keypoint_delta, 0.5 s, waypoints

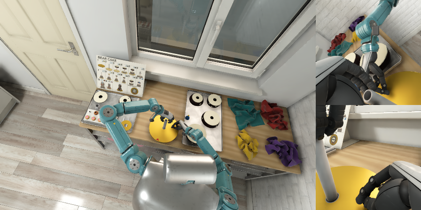R 207 1218 484, -68 74 1, 1 0 100, 0, tips 13 52 119, 25 45 122, 7 44 65. L 136 1091 483, 0 100 0, -100 0 6, 28, tips 15 -25 125, 24 -68 126, 7 -68 125. Base. Camera 1263, 6 87 49, 100 -7 0

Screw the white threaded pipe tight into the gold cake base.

R499506500502501498502502498t495499500i501494498m500501495 L500500500507500493494500505t500500500i500508500m500506500 B500500500
